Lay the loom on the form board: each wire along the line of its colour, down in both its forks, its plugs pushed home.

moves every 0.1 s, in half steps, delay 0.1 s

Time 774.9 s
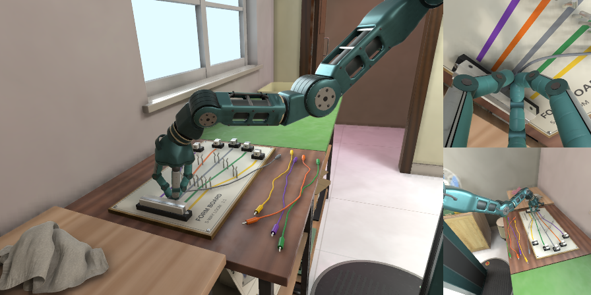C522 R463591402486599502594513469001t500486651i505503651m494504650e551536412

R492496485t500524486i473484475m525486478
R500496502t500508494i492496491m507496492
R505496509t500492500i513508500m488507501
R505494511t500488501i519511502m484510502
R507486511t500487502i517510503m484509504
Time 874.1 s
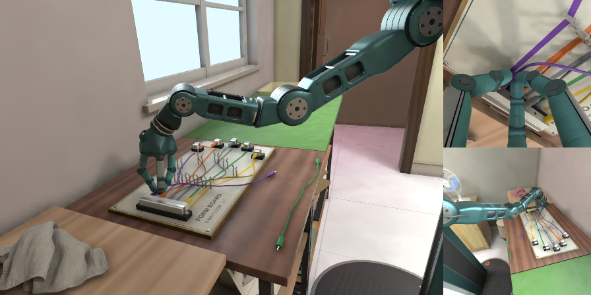C522 R452590410491599488597506476003t500484652i506503654m494503655e539543420

R496498487496498503500
R494498483493498505500
R494498483494500503500
hold
hold
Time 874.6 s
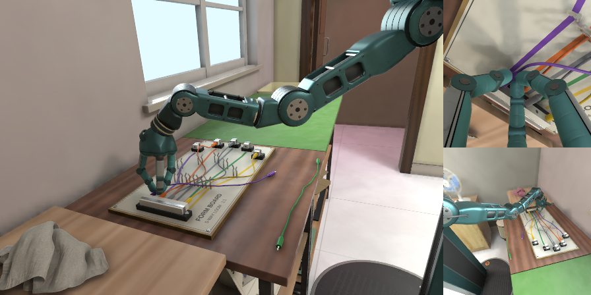C522 R452589409490598486597507476003t500484652i506504654m494503654e539543421

hold
R497500494i492495495m510494494
R496502499t500502500i498499497m502499497
R494504501498506500500t500500501i505503499m494504498
R494506499500514498500t500499501i507504499m491505498
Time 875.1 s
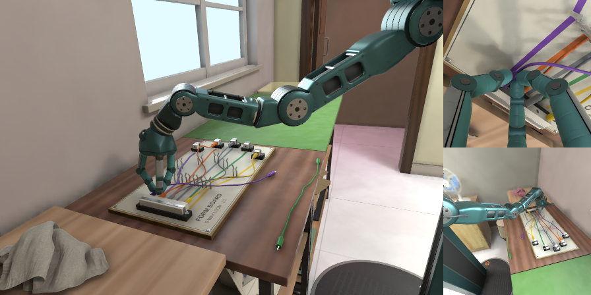C522 R451589410490598485597507476004t500484652i507504653m494504654e539543421

R498508498501520496500
R502508500501520494500
Ri502501500
R502502502
hold
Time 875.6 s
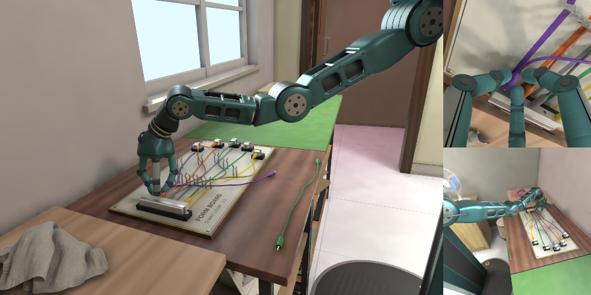C522 R451591410491599487593504463016t500483653i514508652m486508652e538540419

Rm499501501
R502500498
hold
Rt500506499i496498500m504498500
R502500500500496500500
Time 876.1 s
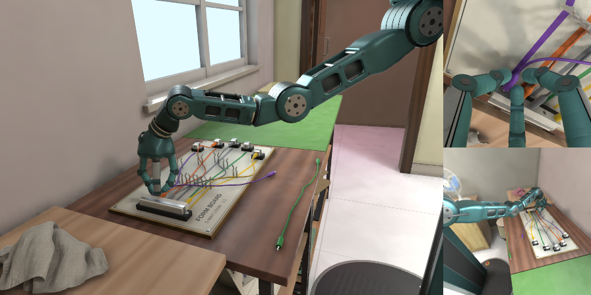C522 R451591410491599487593503463016t500483653i514508652m486508652e538540419

R504500501502492500500t500501500i496498500m504498500
R504500501502490500500i495497500m499500500
R504502501500492500500i495497499
Ri494497499
R502502498500498500500t500507497i492495495m506496497
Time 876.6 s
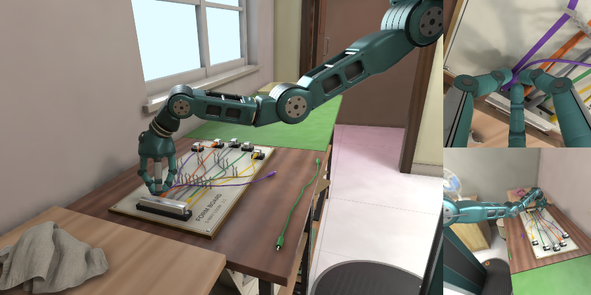C522 R452591410492599487595504469010t500484653i510506653m489506652e538541420

Rt500519490i478487484m521488487
Rt500521489i477487482m522487485
R500498500t500518491i482489487m516491489
Rt500518491i482489487m517490488
Rt500518490i481489486m518489487
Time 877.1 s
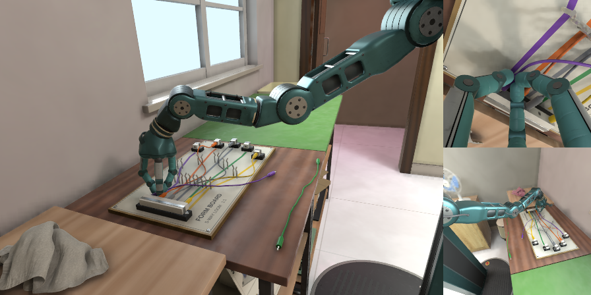C522 R452591410492599487595504469003t500486652i505503651m493504651e539542420

Rt500519490i480488485m519489486
Rt500520489i479488484m520488485
Rt500521488i478487482m521488483
R498498498t500522488i477487482m522487483
R495494495t500522487i476486481m523487482
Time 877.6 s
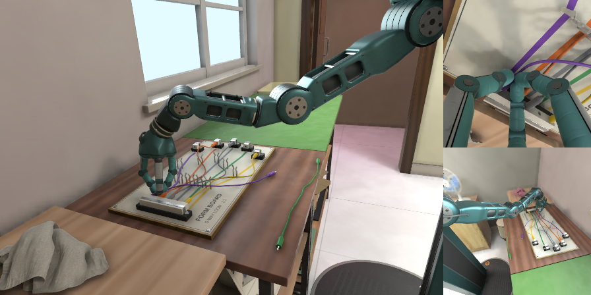C522 R452591410492599487595504469002t500486652i505503651m493504651e539542420

R491492489t500523487i476486480m524486481
R490492485t500524486i475485479m525486480
R488494482t500524485i474485477m526485478
R488494482t500525484i473484476
Rt500526484i472484475m527484476
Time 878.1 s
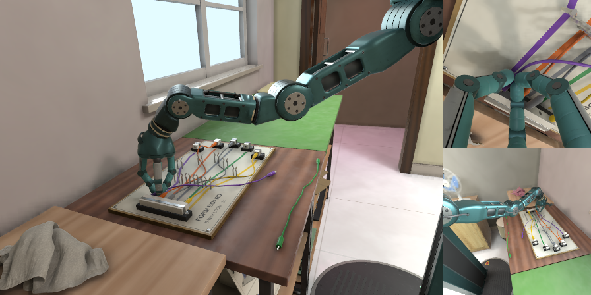C522 R452591410493599488595503469002t500487652i505503651m493504651e537539419

R490492483
Rt500527483i471483473m529483474
Ri470483472m529483473
R492494487t500525485i473484476m527485477
R497498494496502503500t500514493i486492489m514492489
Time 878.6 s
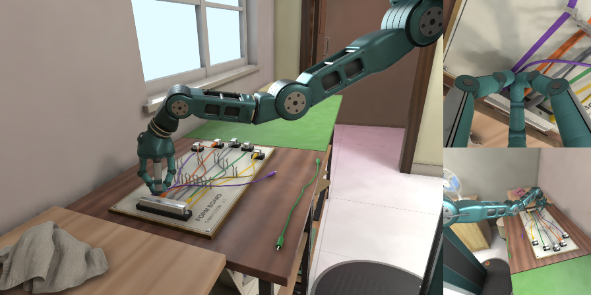C522 R452591409493599488595503469001t500487652i505503651m493504651e537539419

R498502498496504503500t500501499i503502499m499501499
R498502500498506502500t500497501i509505502m493504502
R498502500500508502500t500497501i510506502m492505502
R498504500500508500500t500497501i509505502m492505502
R500504500500506500500i504502500m493504501
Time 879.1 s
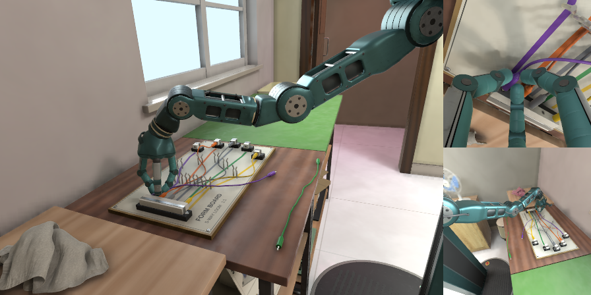C522 R451591409491599487594504465013t500484653i513508652m488507652e538541419

R502502502t500499500i500500499m493504502
Rt500501500i499499500
R502502500
R502502496m495503503
Rt500506500i496498500m501500502
R501504496i496497500m502499501
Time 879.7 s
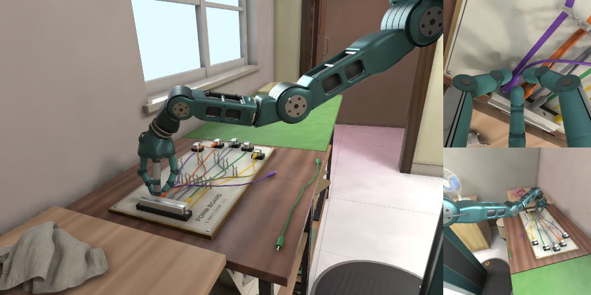C522 R451591410490599487593504463017t500483653i515509653m486508651e538541419

R501506496500496498500t500506500i495497500m500500501
R502506498500494498500t500500499i495497499m498501500
R502506498500494498500i494497499
R502506496i493496499
R504506497500498500500
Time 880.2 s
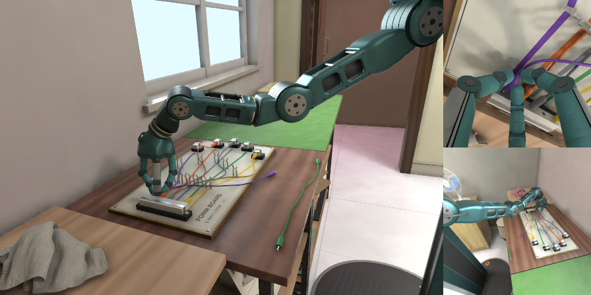C522 R451591410492599487594504465012t500486653i512507654m487507651e538540419

Rt500508497i491495494m505497498
R502506496i491495494m506497498
hold
hold
hold
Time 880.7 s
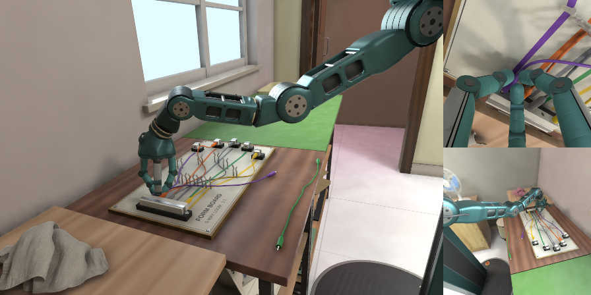C522 R451591410491599487594504466008t500486653i510506653m490506651e538541419

R499500494509498495500
R497498494517496490500
R497494492522494489500
R497492492521494491500
R496494487
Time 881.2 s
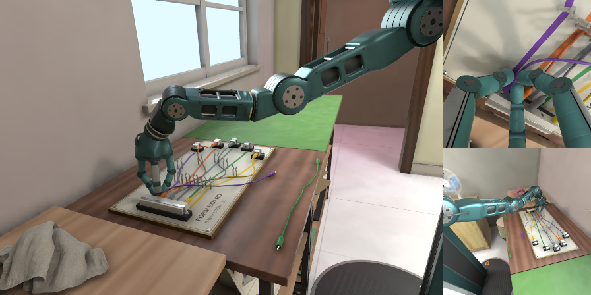C522 R451591409498600498595502468006t500487653i508505652m490505651e534530415

R494494485504498501500
R496494485499498504500
R496496487
hold
hold
